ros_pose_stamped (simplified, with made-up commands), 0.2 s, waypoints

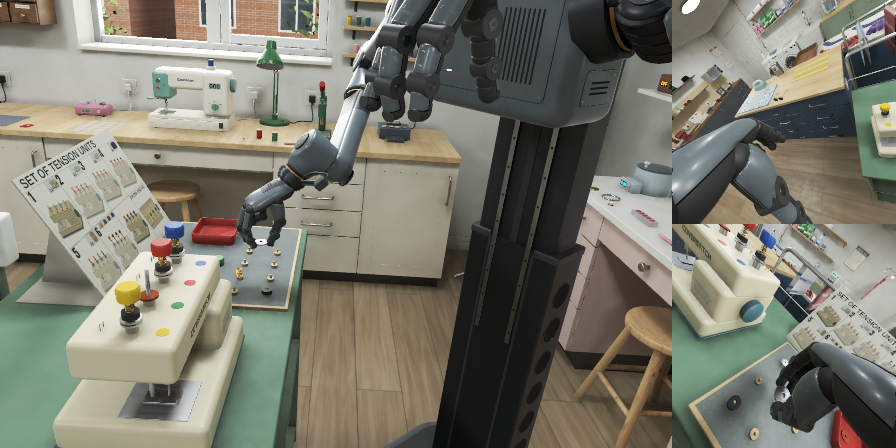R 347 -339 122, 3 -1 -100, 93 -37 3, 20, tips 17 29 123, 25 66 124, 6 65 125, -13 42 57. L 548 258 541, 0 0 -100, -100 0 0, 96, tips 17 13 122, 29 -106 123, 6 -107 125, -18 -107 121. Camera 858 515 597, -59 -70 -40, -78 62 6
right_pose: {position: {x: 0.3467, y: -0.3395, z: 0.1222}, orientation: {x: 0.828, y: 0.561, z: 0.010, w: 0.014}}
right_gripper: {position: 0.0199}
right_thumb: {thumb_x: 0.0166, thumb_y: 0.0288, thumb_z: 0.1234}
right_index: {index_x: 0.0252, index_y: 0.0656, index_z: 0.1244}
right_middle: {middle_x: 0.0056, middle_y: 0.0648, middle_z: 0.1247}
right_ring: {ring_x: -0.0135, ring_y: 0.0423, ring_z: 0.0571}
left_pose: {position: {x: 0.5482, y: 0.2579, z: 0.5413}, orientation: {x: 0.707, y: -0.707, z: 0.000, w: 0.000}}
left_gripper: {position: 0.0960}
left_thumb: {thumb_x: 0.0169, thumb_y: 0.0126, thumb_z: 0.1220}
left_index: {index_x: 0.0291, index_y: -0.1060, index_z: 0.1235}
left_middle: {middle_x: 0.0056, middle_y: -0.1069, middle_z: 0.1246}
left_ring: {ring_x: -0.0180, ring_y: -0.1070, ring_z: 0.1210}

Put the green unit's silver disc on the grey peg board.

right_pose: {position: {x: 0.3213, y: -0.3458, z: 0.0851}, orientation: {x: 0.828, y: 0.561, z: 0.010, w: 0.014}}
right_gripper: {position: 0.0055}
right_thumb: {thumb_x: 0.0169, thumb_y: 0.0367, thumb_z: 0.1213}
right_index: {index_x: 0.0253, index_y: 0.0621, index_z: 0.1235}
right_middle: {middle_x: 0.0056, middle_y: 0.0602, middle_z: 0.1230}
right_ring: {ring_x: -0.0134, ring_y: 0.0424, ring_z: 0.0576}
left_pose: {position: {x: 0.5486, y: 0.2578, z: 0.5411}, orientation: {x: 0.707, y: -0.708, z: 0.000, w: 0.000}}
